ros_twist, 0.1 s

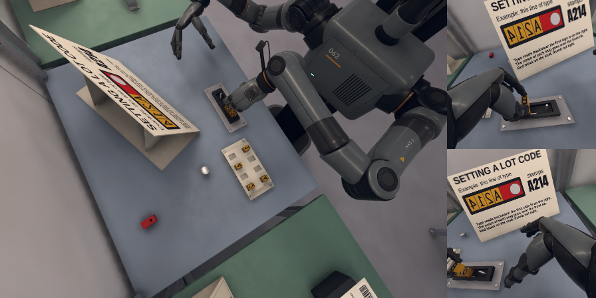R 374 -412 118, 22 70 -68, 88 -44 -16, 96, tips 17 -13 122, 29 106 123, 6 107 125, -18 107 121. L 398 -206 89, -4 -37 -93, -100 -2 5, 6, tips 15 -31 123, 25 -62 125, 6 -45 63, -13 -42 57. Base. Camera 713 -14 715, -27 -13 -95, -72 69 11

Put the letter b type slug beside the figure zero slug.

right_twist: {linear: {x: 0.000, y: 0.000, z: 0.000}, angular: {x: 0.00, y: 0.00, z: 0.00}}
right_gripper: {position: 0.096}
right_thumb: {thumb_x: 0.000, thumb_y: 0.000, thumb_z: 0.000}
right_index: {index_x: 0.000, index_y: 0.000, index_z: 0.000}
right_middle: {middle_x: 0.000, middle_y: 0.000, middle_z: 0.000}
right_ring: {ring_x: 0.000, ring_y: 0.000, ring_z: 0.000}
left_twist: {linear: {x: -0.014, y: -0.047, z: -0.082}, angular: {x: 0.00, y: 0.00, z: 0.00}}
left_gripper: {position: 0.000}
left_thumb: {thumb_x: 0.000, thumb_y: 0.000, thumb_z: 0.000}
left_index: {index_x: 0.000, index_y: 0.000, index_z: 0.000}
left_middle: {middle_x: 0.000, middle_y: 0.000, middle_z: 0.000}
left_ring: {ring_x: 0.000, ring_y: 0.000, ring_z: 0.000}
cmd_vel: {linear: {x: 0.000, y: 0.000}, angular: {z: 0.00}}
